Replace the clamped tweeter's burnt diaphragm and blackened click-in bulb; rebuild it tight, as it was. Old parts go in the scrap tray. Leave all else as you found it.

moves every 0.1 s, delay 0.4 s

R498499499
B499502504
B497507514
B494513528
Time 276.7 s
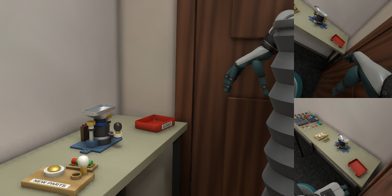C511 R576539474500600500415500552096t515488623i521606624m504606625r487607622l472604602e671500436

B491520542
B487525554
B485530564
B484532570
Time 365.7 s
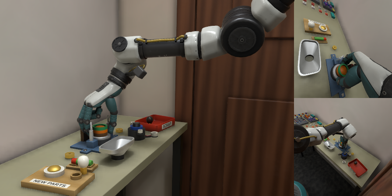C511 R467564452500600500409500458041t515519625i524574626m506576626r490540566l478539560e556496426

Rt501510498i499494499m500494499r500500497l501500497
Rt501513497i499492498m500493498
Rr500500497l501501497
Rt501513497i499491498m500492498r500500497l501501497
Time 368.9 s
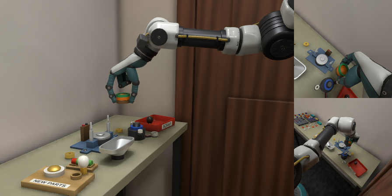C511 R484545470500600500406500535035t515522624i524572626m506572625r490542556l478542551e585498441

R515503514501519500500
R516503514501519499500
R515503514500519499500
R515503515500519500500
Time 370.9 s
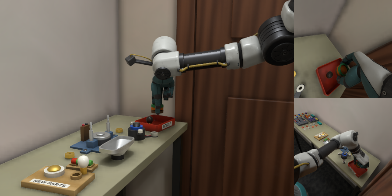C511 R509559497500600500503500600035t515522624i524572626m506572625r490543556l478542551e582502437

hold
R500501499
R500505499
R501512498
R501518498
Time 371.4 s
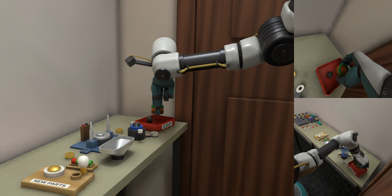C511 R509559497500600500503500600035t515522624i524572626m506572625r490543556l478542551e582502437

R501519498
R501515499500500500500
R501511499
R500506499
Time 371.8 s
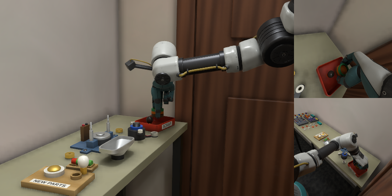C511 R510565497500600500503500600035t515522624i524572626m506572625r490543556l478542551e581503434

hold
hold
Rt502510499i499493499m500497500
R501499499t501503500i500498500m500499500
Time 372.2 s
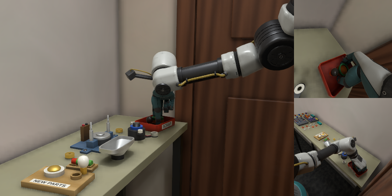C511 R509570497500600500503500600035t515522624i524572625m506572625r490543556l478542551e578504432

Rt500499500i500501500m500501500
Rt500497500i500503500m500503500
Rt500495500i500505500m500505500
R501498499t500494500i500507500m500506500r500498504l500499502
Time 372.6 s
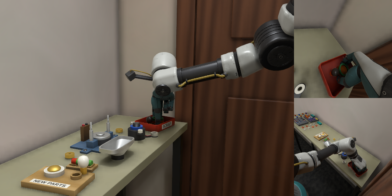C511 R509570497500600500503500600036t515521624i524572626m506572625r490543556l478542551e578504432

R501495499i499507500m500503500r500499503l500498505
R500489499r500498507l500499504
R500479499t500499500i500501500r500499504
R499471497t500501500i500499500l501499503
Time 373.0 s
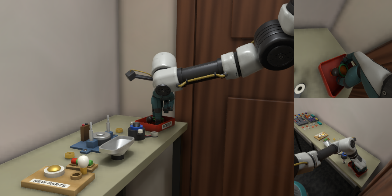C511 R510570497500600500503500600045t515517624i524576626m506577625r490542556l478541552e579504432

R495465491500496500500t500501500i500498500m500501500r500500502
R490462482500491500500r500500502l501499503
R483469469500487500500i500499500r500500502
R476480458500484500500r500500502l500500502
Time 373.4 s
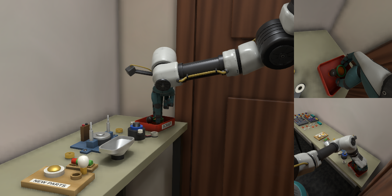C511 R509564496500600500503500600050t515514624i524580626m506578625r490540562l478540556e582503435

R472488450500483499500r500500502l500500501
R470490449500482499500
R470491449499482500500
R471492450499483500500
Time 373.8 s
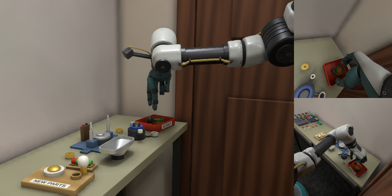C511 R503552485500600500486500599049t515515624i523579626m506579625r490540565l479539559e585504435

R471492449500483500500
R471492449500482500500
R471491450500482501500
R471492449500483501500
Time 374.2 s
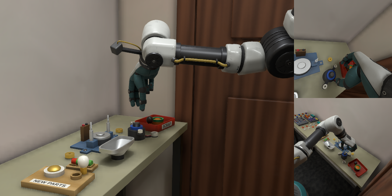C511 R491548464501600500462500592049t515515624i524579626m506579625r490540566l479539560e579510423

R471495449500483500500
R471497449500482500500
R472501450499482500500
R472504450499483501500
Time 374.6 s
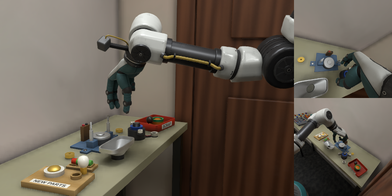C511 R479546444500600500440500580049t515515624i524579626m506579625r490540566l479539560e571514408

R472507449500483501500
R472507450500483500500
R473509451500483500500
R475513455500484501500
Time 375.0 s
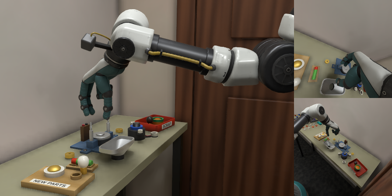C511 R467546423500600500422501562049t515515624i524579626m506579625r490540566l479539560e563513394

R481522465500485501500
R488528477499487500500
R495526488499491500500
R499519495
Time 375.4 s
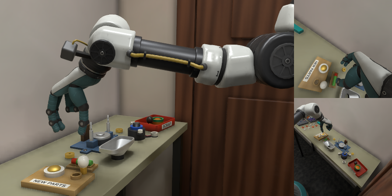C511 R455551403501600500409500541049t515515624i524579626m506579625r490540566l479539560e556510382

R501509499500499501500
hold
hold
hold
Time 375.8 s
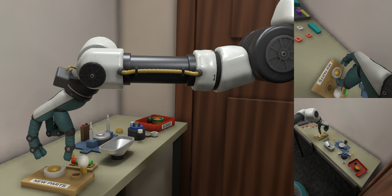C511 R451562396501600500404501529049t515515624i524579626m506579625r490540566l479539560e554508380

hold
R500501500
R500504500
R500507499
R501510499
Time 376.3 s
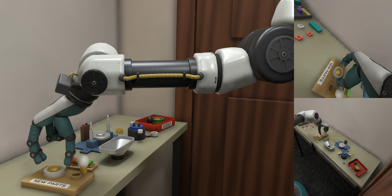C511 R452563396500600500404500529049t515515624i524579626m506579625r490540566l479539560e554508380

R501508499
R501505500
R501501499
R501500499
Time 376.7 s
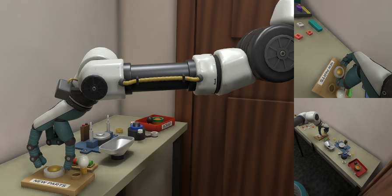C511 R451566396500600500404500529049t515515624i524579626m506579625r490540566l479539560e553508380

hold
hold
Rt500505500i500495500m500496500
R501499499
Ri500495500m500496500
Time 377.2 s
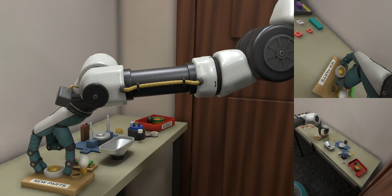C511 R451568396500600500404500529049t515515624i524579625m506579625r490540566l479539560e553508381

Rt500504500i500494500m500496500
Rt500504500m500496500
Rt500504500i500494500m500496500
R502499499t500499500i500494500m500501500
Ri500493499m500501500
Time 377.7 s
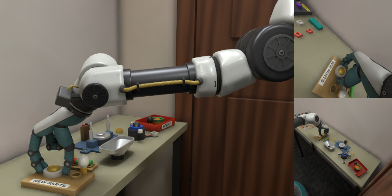C511 R451568396500600500404500529041t515519624i524575626m506574625r490540566l479539560e553508381

Rt500504499i500497499m500498499
Rt501511498i499496499m500495499r500500498l500500498
Rt501517497i499495499m500493499r500500497l501500497
Rt501515498i499494499
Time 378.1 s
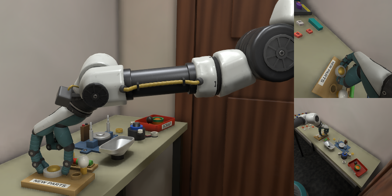C511 R451568396500600500404500529039t515519625i524572626m506573625r490540566l479539560e553508380

Ri499493499r500500497l501501497
Ri499492498m500494498r500500497
Rt501513497l500500498
Rr500500497l500500498
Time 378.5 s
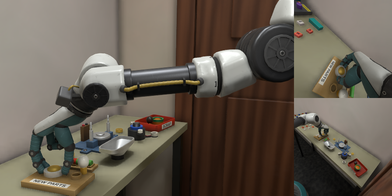C511 R451568396500600500404500529035t515522624i524572626m506572625r490540563l479539557e553508380

hold
Rr500501497l500501498
R501496500
R501493500
R500485499500498500500i499493499r499501498l500501498
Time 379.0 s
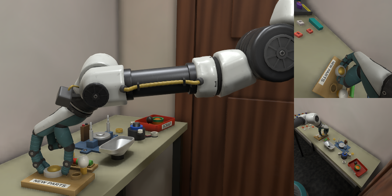C511 R451568396500600500404500529035t515521624i524571625m506572625r491540559l479540554e553508380

R500476499500495500500
R501466503500492501500
R504459509500489500500r500502499
R507460521500487500500
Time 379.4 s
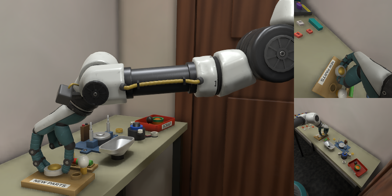C511 R451566396501600500404501528035t515521624i524571625m506572625r490541557l479541552e554508381

R511469534500485500500
R514478546500485500500
R516484551500485500500
R517488553500484500500
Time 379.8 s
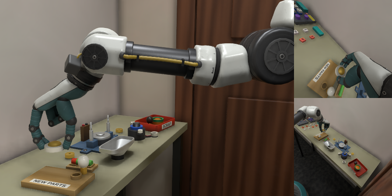C511 R453551401500600500401500514035t515521624i524572626m506572625r490543556l478541551e555509386

R517491554500484500500
R517493554500484500500
R517496553500485500500
R516502549499485500500
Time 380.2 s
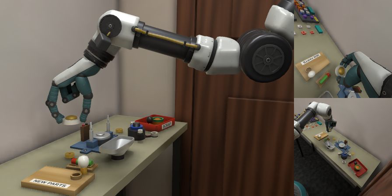C511 R458545421500600500400500491035t515521624i524572626m506572625r490543556l478541551e559508407

R513512540499487500500
R509523528500489500500
R505534515500492500500
R503533505
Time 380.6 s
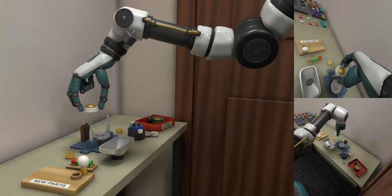C511 R465544443500600500405500469035t515521624i524572626m506572625r490543556l478541551e562500427

R502526500
R501513499
hold
R501499499
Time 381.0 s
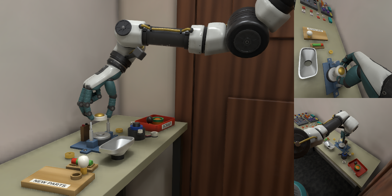C511 R467557452501600499409500458035t515521624i524572626m506572625r490543556l478541551e558497429

hold
hold
hold
R501498499501499500500
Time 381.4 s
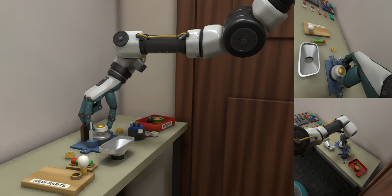C511 R467561452500600499409500458035t515521624i524572626m506572625r490543556l478541551e557497428

hold
R502500499
R502501498
R501503498
R501503499
R501503499
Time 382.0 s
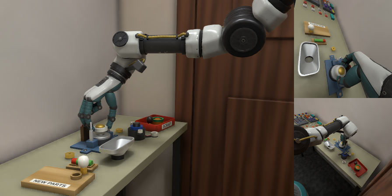C511 R467561452500600500410500457035t515521624i524572626m506572625r490543556l478541551e557496428

R501504499
R501503498
hold
hold
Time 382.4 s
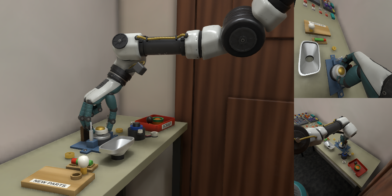C511 R467563452500600500409501457035t515521624i524572626m506572625r490543556l478541551e556496427

R502499499t501508499i499496499m500496499
Rt500501500i500499500m500499500
R502499499500500500500t500498500i500502500m500502500
Rt500497500i500504500m500504500
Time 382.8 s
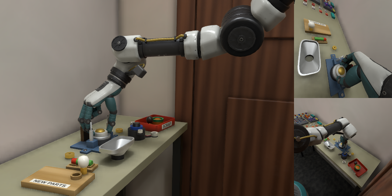C511 R467564452500600500409500457035t515521624i524571626m506572625r490543556l478541551e555496426

Rt500495500i500508500m500507500r500499501l500499501
R501497499t500495500m500507500r500499502l501498503
R501494499t500497500i500503500m500507501r500498506l500498505
R501489499m500503501r500499504
R501480499m500499500r500497504l500500502
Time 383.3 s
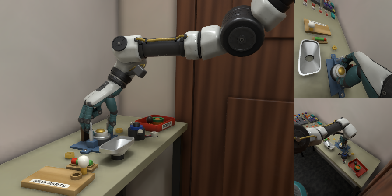C511 R467564452500600500409500457041t515518624i524574626m506574625r490543556l478541551e555496427

R502471499500501500500r500499505l500501503
R503463502500507500500
R507460506500515500500
R514465512500523500500l501500501
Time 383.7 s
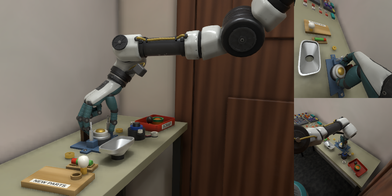C511 R467562452500600500409500458050t515515624i524579626m506581626r490541561l478539555e557497428

R521475519500529500500r500500501
R526486525500533500500l501500501
R527494527499533501500l500499501
R528499528499533501500
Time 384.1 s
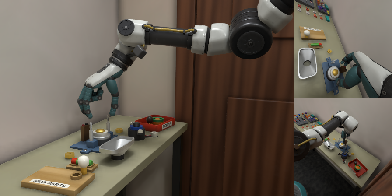C511 R469548454500600500404500471049t515515624i524579626m506579625r490540565l478540558e567498433

R528501528500533500500
R528503528500533500500
R528505528500533500500
R527506528500533500500
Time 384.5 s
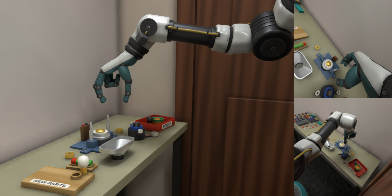C511 R479543465500600500401500516049t515515624i524579626m506579625r490540566l479539559e582498441

R527507528500534499500
R527508527500534499500
R527508527500533500500
R527511526500533500500
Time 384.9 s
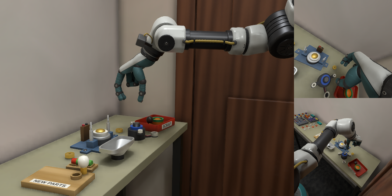C511 R491545477500600500419500559049t515515624i524579626m506579625r490540566l478539559e590497444

R525515526500533500500
R520522520500533500500
R514527514500530499500
R508525506500520499500
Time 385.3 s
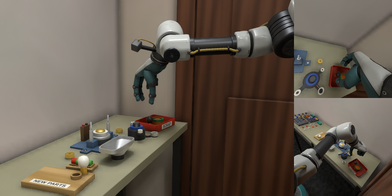C511 R502549489500600500456500590049t515515624i524579626m506579625r490540566l478539559e591497444

R502518501501508500500
R501509499501502500500
hold
hold
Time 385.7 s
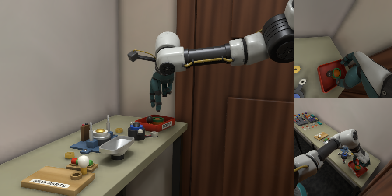C511 R509559497500600499499501600049t515515624i524579626m506579625r490540566l478539559e583502437

R500498498
hold
hold
hold
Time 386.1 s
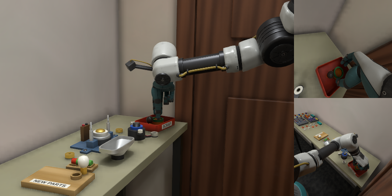C511 R510563497500600500503500600049t515515624i524579626m506579625r490540566l478539559e581502436

R500501498
R500505498
R500509498
R500511498
R500509498
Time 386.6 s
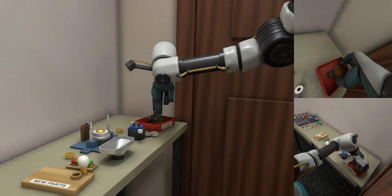C511 R510563497500600500502500600049t515515624i524579626m506579625r490540566l478539559e581503435

R501506498
R500502499
hold
hold
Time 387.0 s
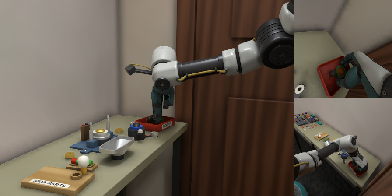C511 R509567497500600500502500600049t515515624i524579626m506579625r490540566l478539559e579504433

hold
Rt500505500i500495500m500495500
hold
Rt500505500i500495500m500495500
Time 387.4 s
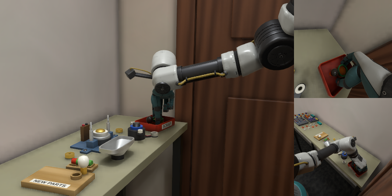C511 R509569497500600500502500600049t515515624i524579626m506579625r490540566l478539559e579504432

Rt500504500i500494500m500495500
Rt500504500i500494500m500495500
Rt500499500i500497500m500495500
Rt500504499m500500499
Rt501509498i499497499m500499499r500501498l501500498
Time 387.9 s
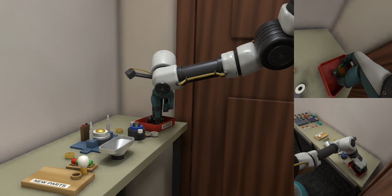C511 R509569497500600500502500600039t515519625i524573626m506573625r490540566l478539559e579504432

Rt501513498i499496499m500498499r500500497
Rt501511498m500496499l501501497
Ri500494499m500495499r500500497
Rr500500497l501500498
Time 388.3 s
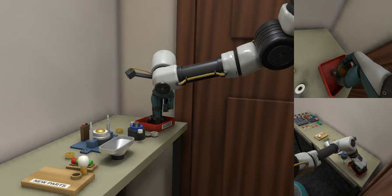C511 R509569497500600500502500600037t515520624i524571626m506572625r490540566l479539559e579504432

Rr500500497l500500498
Rr500500497l500500498
hold
R501497499r500501497l500501498
R501494499
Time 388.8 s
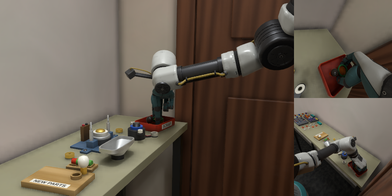C511 R509569497500600500502500600036t515521624i524571626m506572625r490540562l479540556e579504432

R501491500
R500488500r499501498l500501498
R500484499
R500480497
